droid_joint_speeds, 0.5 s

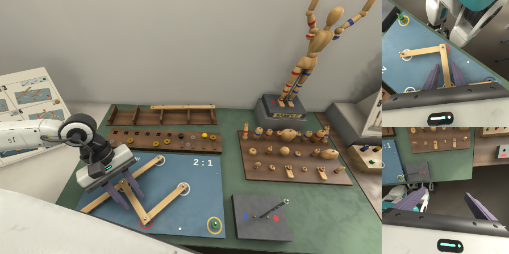R joints 101 85 -70 132 -67 112 -128, 280 -342 300, 0 0 -100, 0 -100 0, 128. L joints 42 79 -69 132 -90 69 -76, 234 230 56, -22 -35 -91, -84 54 0, 37. Torso joints 340. Base. Head 16 50. Camera 144 21 565, 62 18 -76, 28 -96 0

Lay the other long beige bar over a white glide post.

[0.00, 0.00, 0.00, 0.00, 0.00, 0.00, 0.00, 0.00, 0.08, 0.04, 0.08, 0.06, 0.10, 0.08, 0.05, 0.70, 0.000, 0.000, 0.000, 0.000, 0.00, 0.00]
